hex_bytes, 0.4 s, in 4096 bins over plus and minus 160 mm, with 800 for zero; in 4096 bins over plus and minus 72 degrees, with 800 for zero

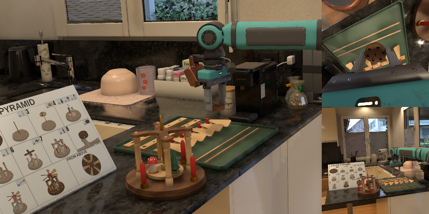R 147 397 1517, 0 100 1, -72 0 -70, 56. Camera 1469, -2 25 97, 100 8 0

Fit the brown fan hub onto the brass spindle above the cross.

8D1CF15FC7FB7FB881944
